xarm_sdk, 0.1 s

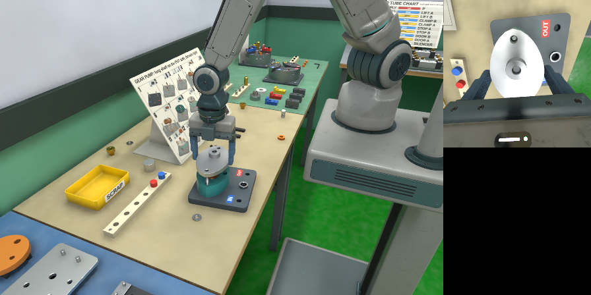R 411 218 101, 0 0 -100, -99 -16 0, 89. Base. Camera 113 831 550, 35 -78 -52, -91 -40 0
arm.set_servo_cartesian([410.7, 218.2, 100.9, -179.8, -0.2, -81.0])
arm.set_gripper_position(691)
base.move(0.0, 0.0, 0.0)

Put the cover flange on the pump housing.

arm.set_servo_cartesian([410.0, 218.2, 96.6, -179.8, -0.2, -80.9])
arm.set_gripper_position(622)
base.move(0.1, 0.0, 0.0)
